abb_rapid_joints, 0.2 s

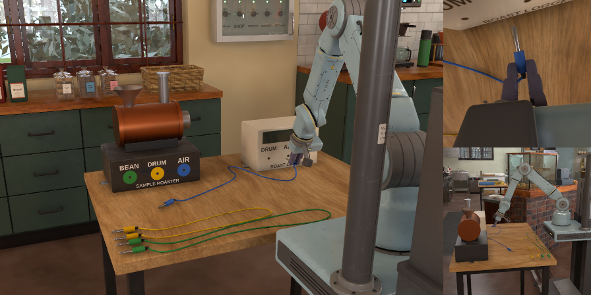R joints 15 44 7 114 -8 -5 -1, 605 -82 852, 45 0 -89, -1 -100 0, 12. Torso joints 529. Camera -625 671 1344, 88 -36 -30, -38 -93 0
MoveAbsJ [15.2,43.6,6.7,114.2,-7.6,-4.6,-0.9], vmax, fine, tool0;
g_MoveTo 12.4;
Set_torso [528.5];

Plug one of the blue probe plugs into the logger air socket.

MoveAbsJ [15.2,43.6,6.7,114.1,-7.7,-4.6,-1.0], vmax, fine, tool0;
g_MoveTo 0.0;
